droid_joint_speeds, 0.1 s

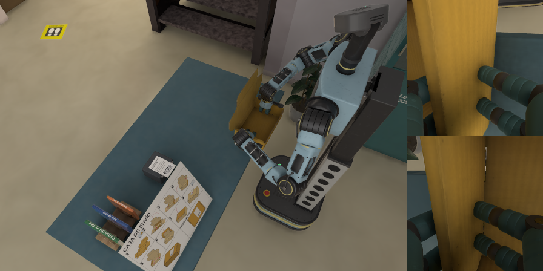R joints 35 26 -78 104 35 -105 -14, 321 -110 817, 0 -30 -95, 3 95 -30, 3, tips 19 -14 128, 19 5 124, -19 5 124, -19 -14 128. L joints -11 34 -18 113 56 -77 -68, 324 139 820, -1 -52 -85, 4 85 -52, 8, tips 18 9 125, 19 -15 129, -19 -15 129, -19 9 125. Torso joints 777. Base. Camera 108 932 2121, 29 -46 -84, -88 -48 -4

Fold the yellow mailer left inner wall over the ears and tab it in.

[0.00, 0.00, 0.00, 0.00, 0.00, 0.00, 0.00, 1.00, 0.000, 0.000, 0.000, 0.000, 0.000, 0.000, 0.000, 0.000, 0.000, 0.000, 0.000, 0.000, 0.00, -0.01, -0.01, -0.01, -0.01, 0.01, 0.00, 1.00, 0.000, 0.000, 0.000, 0.000, 0.000, 0.000, 0.000, 0.000, 0.000, 0.000, 0.000, 0.000, -0.002, 0.000, 0.000, 0.00]
